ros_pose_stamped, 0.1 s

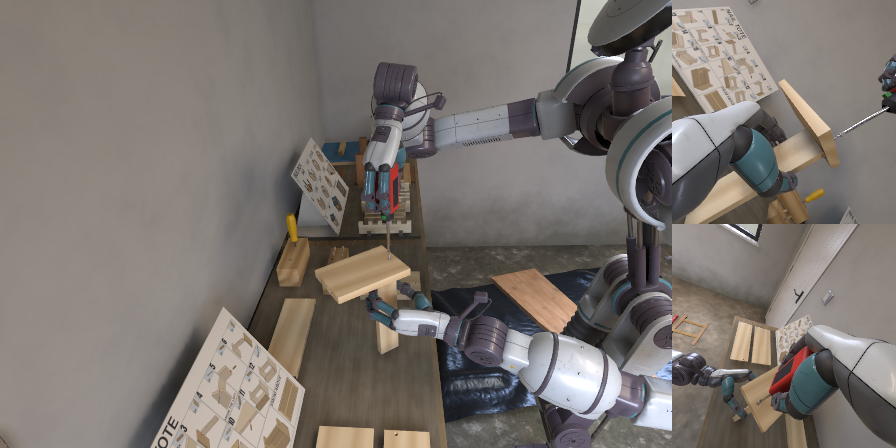R 557 131 1273, -2 0 -100, 41 91 -1, 35, tips 22 29 153, 30 84 154, 6 85 154. L 568 140 1034, 56 -83 9, -83 -56 -5, 48, tips 22 -24 153, 30 -92 154, 6 -92 155. Base. Camera 531 980 1704, 15 -86 -49, -99 -12 -9
right_pose: {position: {x: 0.5568, y: 0.1308, z: 1.2730}, orientation: {x: -0.209, y: -0.978, z: 0.004, w: 0.011}}
right_gripper: {position: 0.0355}
right_thumb: {thumb_x: 0.0221, thumb_y: 0.0287, thumb_z: 0.1529}
right_index: {index_x: 0.0298, index_y: 0.0842, index_z: 0.1545}
right_middle: {middle_x: 0.0061, middle_y: 0.0850, middle_z: 0.1543}
left_pose: {position: {x: 0.5685, y: 0.1401, z: 1.0336}, orientation: {x: 0.588, y: -0.332, z: 0.660, w: 0.329}}
left_gripper: {position: 0.0482}
left_thumb: {thumb_x: 0.0217, thumb_y: -0.0235, thumb_z: 0.1532}
left_index: {index_x: 0.0301, index_y: -0.0923, index_z: 0.1544}
left_middle: {middle_x: 0.0061, middle_y: -0.0919, middle_z: 0.1547}
base: {forward: 0.0000, left: 0.0000, turn_left: 0.000}

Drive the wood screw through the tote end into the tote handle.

right_pose: {position: {x: 0.5575, y: 0.1301, z: 1.2700}, orientation: {x: -0.209, y: -0.978, z: 0.004, w: 0.011}}
right_gripper: {position: 0.0207}
right_thumb: {thumb_x: 0.0265, thumb_y: 0.0667, thumb_z: 0.1399}
right_index: {index_x: 0.0295, index_y: 0.0565, index_z: 0.1444}
right_middle: {middle_x: 0.0065, middle_y: 0.0711, middle_z: 0.1493}
left_pose: {position: {x: 0.5691, y: 0.1401, z: 1.0299}, orientation: {x: 0.588, y: -0.334, z: 0.660, w: 0.327}}
left_gripper: {position: 0.0335}
left_thumb: {thumb_x: 0.0206, thumb_y: -0.0643, thumb_z: 0.1402}
left_index: {index_x: 0.0289, index_y: -0.0640, index_z: 0.1464}
left_middle: {middle_x: 0.0069, middle_y: -0.0799, middle_z: 0.1526}
